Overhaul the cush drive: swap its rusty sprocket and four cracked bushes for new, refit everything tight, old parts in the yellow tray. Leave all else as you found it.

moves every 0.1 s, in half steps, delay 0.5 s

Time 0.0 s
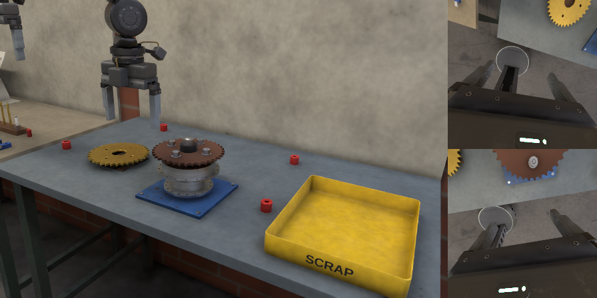C522 R452564440500600500590500456110e453462386 L361538488500600500590500456110e303450507

hold
B500500497
B500500491
B500500481
B500500471
R502500496 B500500461
B500500453
B500500445
R499500497 L501500498 B500500439
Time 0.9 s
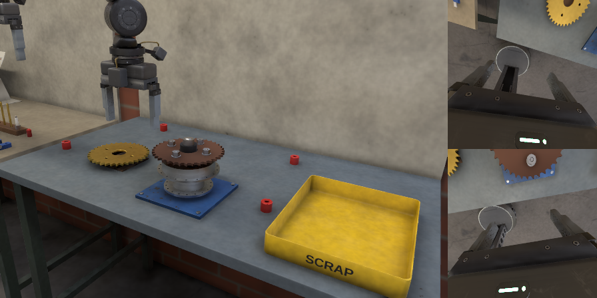C522 R452564438500600500589500455110e453462385 L362538487500600500589500455110e304450507

B500500432
B500500426
L499498497 B500500423
R499500497 L499498497 B500500419
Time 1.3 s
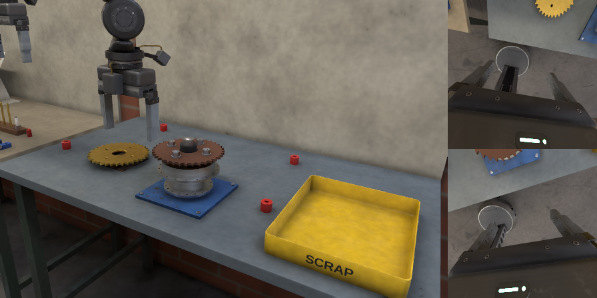C522 R455564419500600500583500444110e450462369 L371538480500600500583500445110e314450507

B500500418
B500500416
B500500416
B500500417
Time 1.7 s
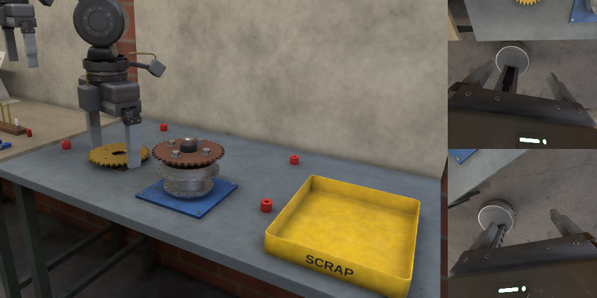C522 R454564389500600500570500429110e440462342 L385538465500600500570500429110e334450503

B500500420
B500500425
R499498502 L499500502 B500500429
B500500434
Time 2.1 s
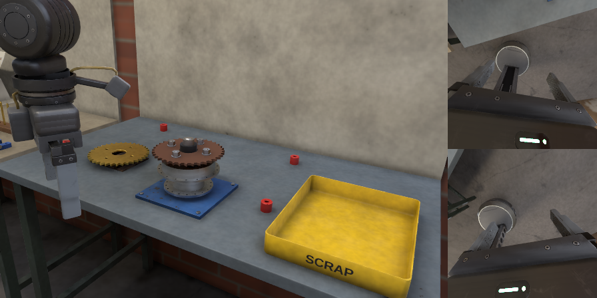C522 R445564354500600500551500414110e420462312 L396538444500600500551500414110e355450494

B500500441
B500500450
R501500503 B500500458
L500500504 B500500465
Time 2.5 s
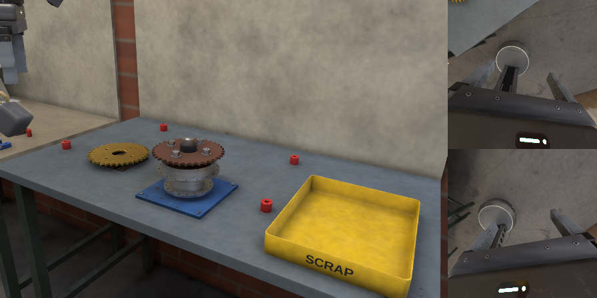C522 R429564323500600500530500405110e394462288 L402538422500600500530500405110e374450480

B500500475
R501498503 B500500485
R503498503 B501500495
B507500502
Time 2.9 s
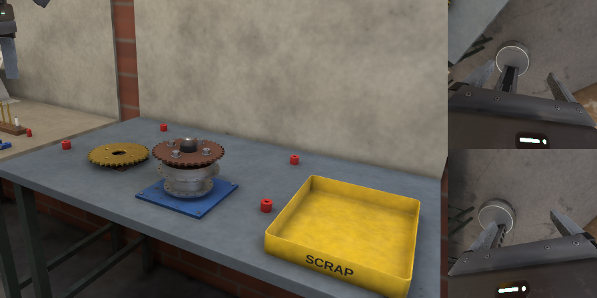C522 R413564304500600500513500401110e372462274 L403538406500600500514500401110e386450467

R501500503 B517500507
B529500512
B540501516
B550501520
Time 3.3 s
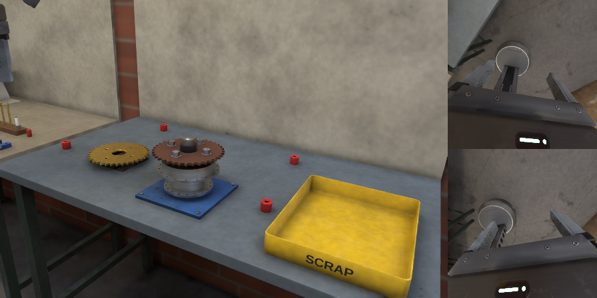C522 R406564298500600500507500400110e361462269 L403538400500600500507500400110e390450460

B557501522
R503500503 L502500505 B563501524
B567502526
B568502526
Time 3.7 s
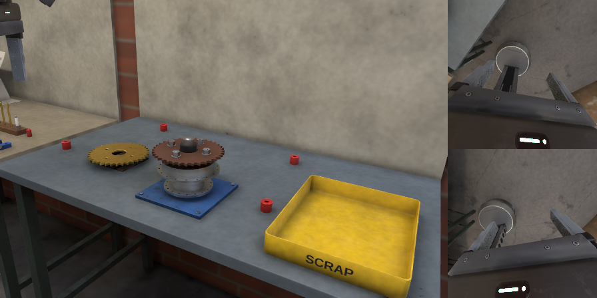C522 R417564301501600500509500400110e370462271 L410537403501600500509500400110e396450462

B567502526
B564501524
B559501522
B551501520
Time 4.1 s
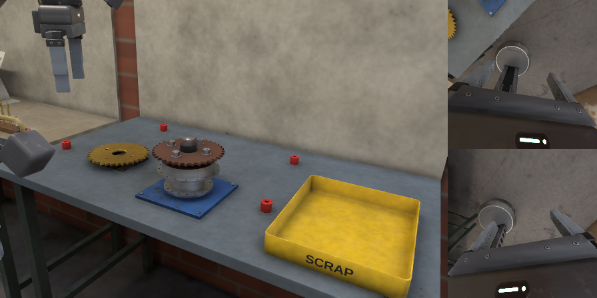C522 R449564311500600500516500401110e402462278 L436538413500600500516500401110e416450471

L495498498 B542501517
B531501512
B521500507
hold
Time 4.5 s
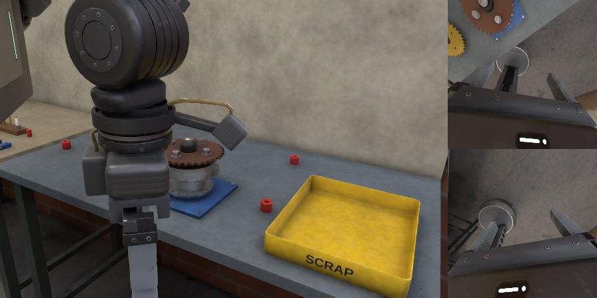C522 R484564325500600500523500403110e440462289 L464538426500600500523500403110e439450482

R493498495
hold
hold
hold
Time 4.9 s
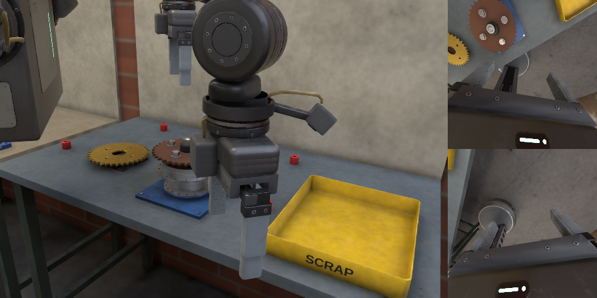C522 R504564336500600500528500404110e464462298 L479538435500600500528500404110e453450490

hold
hold
hold
hold
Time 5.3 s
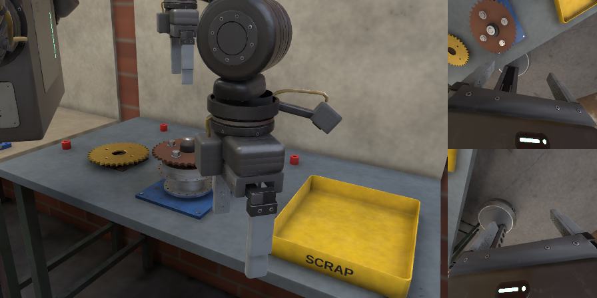C522 R504564335500600500528500404110e466462298 L479538434500600500528500404110e455450491

hold
R501500498
R498500495500502500500
R496498489503504499500
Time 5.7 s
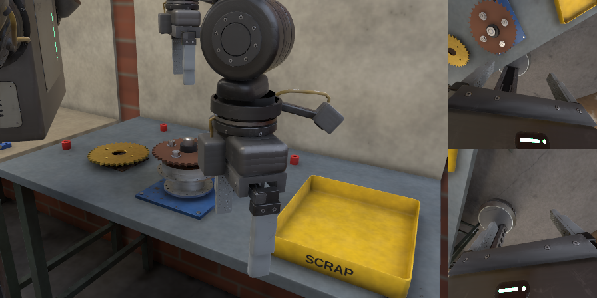C522 R505564335500600500528500404110e466462298 L480538435500600500528500404110e455450491

R493498486503506499500
R490498483503508499500
R487500479503510499500e475508478
R487502479504510500500e470510474
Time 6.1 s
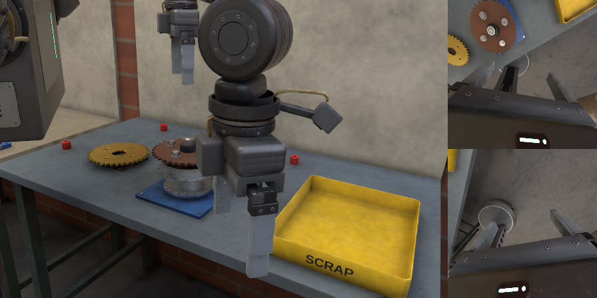C522 R505564335500600500528500404110e466462298 L480538435500600500528500404110e455450491

R484504478506512501500e467516470
R481506479507512499500
R478510481509512500500
R476514485510512502500
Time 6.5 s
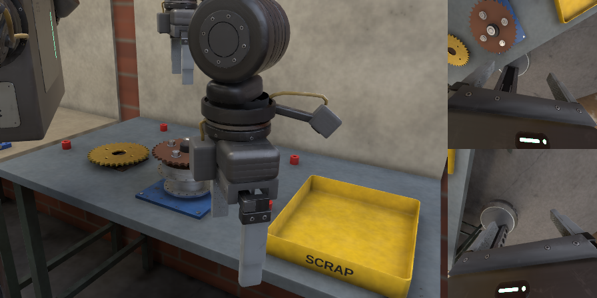C522 R503564332501600502523502403110e463464295 L479538435500600500528500404110e455450491

R476516490510512502500
R476520496512510503500e467546466
R476524505514508502500e470558465
R477528512516508503500e476562470
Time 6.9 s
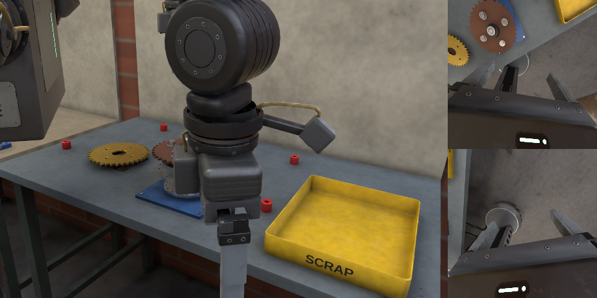C522 R500565327502600507515506401110e456468288 L480538435500600500528500404110e455450491

R478530521515506505500e483566473
R478530530517502505500e488570477
R480530539517498505500e498570484
R484528547515496505500e508570491
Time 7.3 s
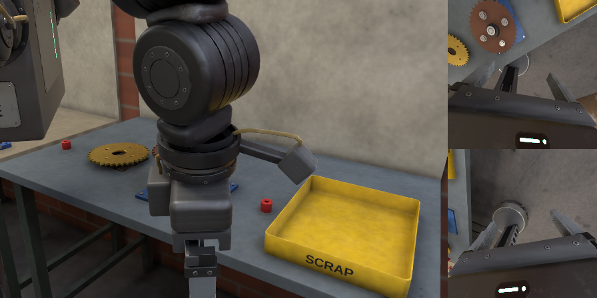C522 R494569326501599516507515401110e448476281 L479538435500600500528500404110e455450491

R487526555515494505500e517572496
R489524559515490506500e528570501
R492520562513486506500e539564506
R493516565512484503500
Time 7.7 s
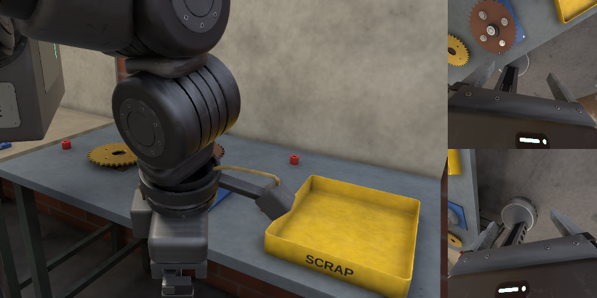C522 R490575330499596528503528404110e444489275 L479538435500600500528500404110e455450491

R494510567510480502500
R495506566508478501500e555542524 Le500500500
R498502565504478500500e560526528
R501498562503476499500e568514534
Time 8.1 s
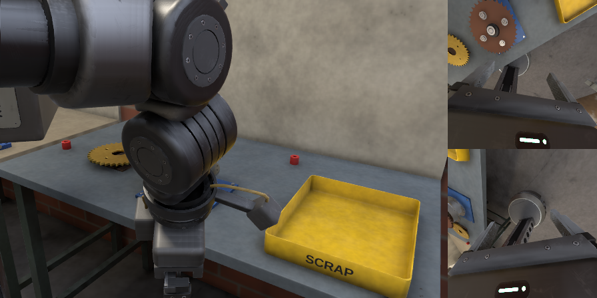C522 R488580342494592538507538408110e447504274 L479538435500600500528500404110e455450491

R503496558499474497500e572506540
R506494551497474497500e567500542
R510492548494474493500e567492547
R513492545492476492500e571482551
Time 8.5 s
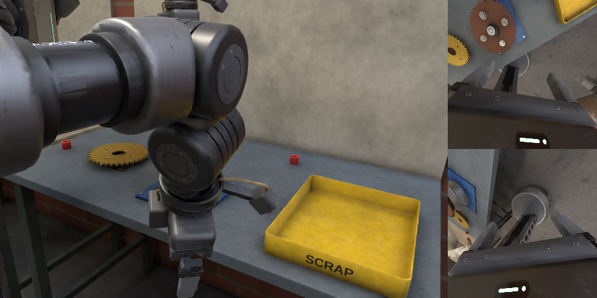C522 R487583355487590542519544412110e457515278 L480538435500600500528500404110e455450491

R517490540491476492500e568472554
R521490536487478490500e564460559
R524490530486478487500e558452556
R527488523486480487500e548452554
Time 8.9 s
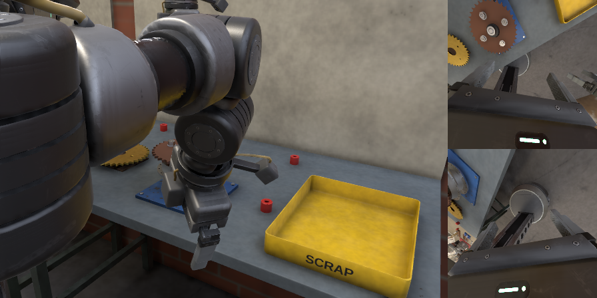C522 R488582367481590538536543417110e471517285 L480538435500600500528500404110e455450491

R528486517486482487500e540452553
R526486511484484486500e535448550
R527484508485486485500e527444549
R527484503484488486500e522446545
